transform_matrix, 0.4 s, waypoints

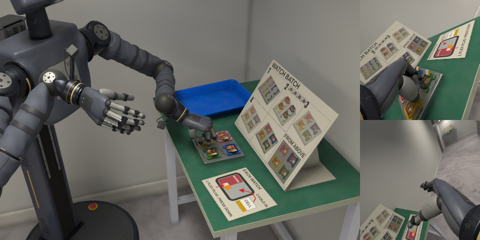R 514 -168 394, 66 65 -38, 72 -70 5, 96, tips 15 -12 123, 21 106 124, 4 106 125, -13 107 122, -28 104 102. L 557 189 45, 31 11 -94, -94 -11 -32, 0, tips 21 -44 80, 18 -48 125, 6 -43 74, -10 -40 66, -22 -38 60. Base. Camera 1053 -898 933, -41 73 -54, 88 47 -4
right matrix: 0.233 0.717 0.657 0.514 0.301 -0.695 0.652 -0.168 0.925 0.046 -0.378 0.394; gripper: 0.096; thumb: 0.015 -0.012 0.123; index: 0.021 0.106 0.124; middle: 0.004 0.106 0.125; ring: -0.013 0.107 0.122; little: -0.028 0.104 0.102
left matrix: 0.139 -0.940 0.312 0.557 -0.988 -0.108 0.113 0.189 -0.072 -0.324 -0.943 0.045; gripper: 0.000; thumb: 0.021 -0.044 0.080; index: 0.018 -0.048 0.125; middle: 0.006 -0.043 0.074; ring: -0.010 -0.040 0.066; little: -0.022 -0.038 0.060
base: 0.000 0.000 0.000

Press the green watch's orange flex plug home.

right matrix: 0.233 0.717 0.657 0.514 0.302 -0.695 0.652 -0.168 0.925 0.046 -0.378 0.394
left matrix: 0.138 -0.940 0.311 0.557 -0.988 -0.108 0.112 0.189 -0.072 -0.322 -0.944 0.032; thumb: 0.021 -0.045 0.080; index: 0.017 -0.048 0.124; ring: -0.010 -0.040 0.067
